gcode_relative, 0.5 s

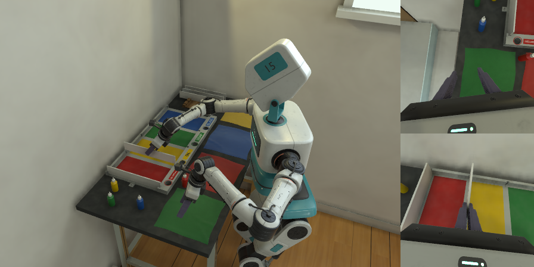R 647 -195 886, 51 -25 -82, -43 -91 1, 5. L 474 254 959, 34 -6 -94, -18 -98 -1, 64. Base. Camera 454 1217 2058, -4 -80 -60, -100 5 1

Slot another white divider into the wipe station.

T1 G91 G1 X-0.4 Y0.9 Z-6.2 A0.0 B0.0 C0.0 S0.3
